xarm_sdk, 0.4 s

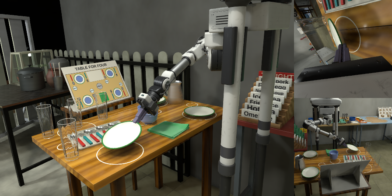R 525 224 842, 3 76 -64, -2 -64 -76, 2. Base. Camera -231 838 1216, 71 -65 -27, -68 -73 -5
arm.set_servo_cartesian([524.6, 223.9, 842.2, -130.1, -0.2, -2.0])
arm.set_gripper_position(17)
base.move(0.0, 0.0, 0.0)

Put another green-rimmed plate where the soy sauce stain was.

arm.set_servo_cartesian([513.5, 240.1, 788.7, -129.0, -0.2, 1.4])
arm.set_gripper_position(0)
base.move(0.0, 0.1, 0.0)
